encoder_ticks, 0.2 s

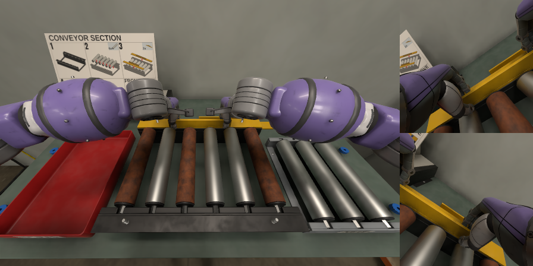R joints 107 41 -81 120 37 -85 77, 546 -91 118, 14 -1 -99, 99 0 14, 14, tips 15 31 124, 23 62 125, 6 59 125, -10 40 66. L joints 109 42 -83 120 38 -84 79, 544 90 118, 14 1 -99, -99 0 -14, 15, tips 15 -30 124, 24 -59 125, 6 -61 125, -10 -40 66. Torso joints 369. Base. Head 0 47. Camera 184 0 448, 68 0 -73, 0 -100 0
3265,2520,1131,3411,2474,1080,2922,14,15,31,124,23,62,125,6,59,125,-10,40,66,3283,2523,1106,3417,2475,1088,2943,15,15,-30,124,24,-59,125,6,-61,125,-10,-40,66,369,0,0,2048,2047,2583

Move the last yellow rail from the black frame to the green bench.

3265,2520,1131,3411,2474,1080,2922,5,15,36,124,23,57,125,6,54,125,-10,41,66,3283,2523,1106,3417,2475,1088,2943,8,15,-34,124,24,-54,125,6,-57,125,-10,-40,65,369,0,0,2048,2047,2583
